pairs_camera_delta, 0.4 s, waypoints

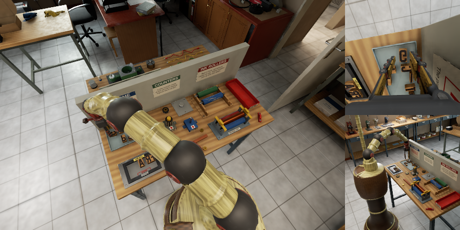R -414 103 1028, 0 55 84, -33 -79 52, 45. Base. Camera 999, 1 -53 -85

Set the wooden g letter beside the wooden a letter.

position x=-1 y=+4 z=+8 rotation rx=+0.4 ry=+0.1 rz=+0.9 | base forward=+0 left=+0 turn_left=+0.0
